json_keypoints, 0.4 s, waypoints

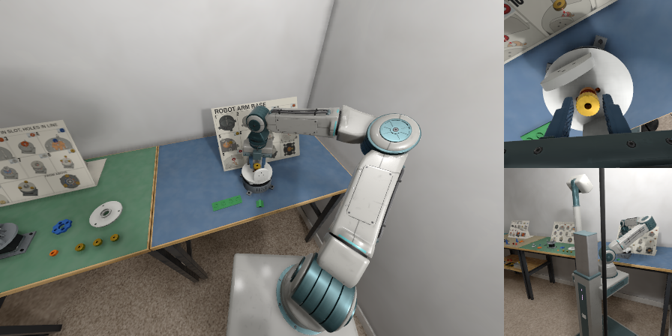R 495 147 114, 0 0 -100, -6 -100 0, 38. Base. Head 2 48. Camera 2 153 644, 67 2 -74, 3 -100 0
{"arm": {"points": [494.8, 147.3, 234.4, 496.4, 176.3, 114.4, 493.1, 118.4, 114.4]}, "base": [0.0, 0.0, 0.000], "head": [0.035, 0.837]}

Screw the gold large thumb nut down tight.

{"arm": {"points": [494.8, 147.7, 234.3, 488.6, 165.3, 114.3, 500.6, 130.2, 114.3]}, "head": [0.034, 0.835]}
